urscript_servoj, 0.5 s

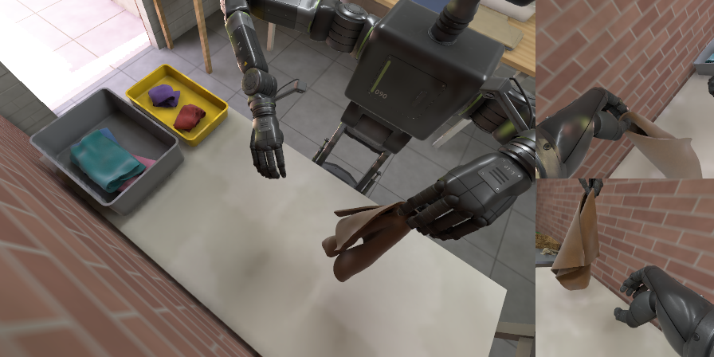R joints 101 74 -110 129 46 -11 63, 423 -134 301, 23 58 -78, 76 40 52, 32, tips 15 23 124, 21 70 125, 4 70 125, -13 71 122, -27 73 109. L joints 111 48 -69 114 77 -77 47, 457 119 511, 31 -14 -94, -86 38 -34, 0, tips 15 -45 122, 23 -58 126, 3 -56 124, -12 -51 122, -27 -52 109. Torso joints 351. Base. Camera 714 -11 892, -38 -20 -90, -60 80 7
servoj([1.7667, 1.2893, -1.9233, 2.2554, 0.8031, -0.1939, 1.1023]) # right
rq_move(170) # right
set_thumb([0.015, 0.023, 0.124]) # right
set_index([0.021, 0.070, 0.125]) # right
set_middle([0.004, 0.070, 0.125]) # right
set_ring([-0.013, 0.071, 0.122]) # right
set_little([-0.027, 0.073, 0.109]) # right
servoj([1.9312, 0.8401, -1.1969, 1.9914, 1.3504, -1.3441, 0.8159]) # left
rq_move(255) # left
set_thumb([0.015, -0.045, 0.122]) # left
set_index([0.023, -0.058, 0.126]) # left
set_middle([0.003, -0.056, 0.124]) # left
set_ring([-0.012, -0.051, 0.122]) # left
set_little([-0.027, -0.052, 0.109]) # left
set_torso([0.351])
set_base([0.000, 0.000, 0.0000])

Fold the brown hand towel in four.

servoj([1.6700, 1.2691, -1.8375, 2.3078, 0.5641, -0.1723, 0.9992]) # right
rq_move(171) # right
set_thumb([0.015, 0.024, 0.124]) # right
set_middle([0.004, 0.071, 0.125]) # right
set_ring([-0.013, 0.070, 0.122]) # right
servoj([1.8701, 0.8732, -1.1474, 1.9418, 1.4678, -1.2371, 0.5905]) # left
set_thumb([0.019, -0.070, 0.108]) # left
set_index([0.020, -0.038, 0.117]) # left
set_middle([0.004, -0.048, 0.121]) # left
set_ring([-0.012, -0.052, 0.122]) # left
set_little([-0.028, -0.053, 0.109]) # left
set_base([0.000, 0.000, -0.0001])
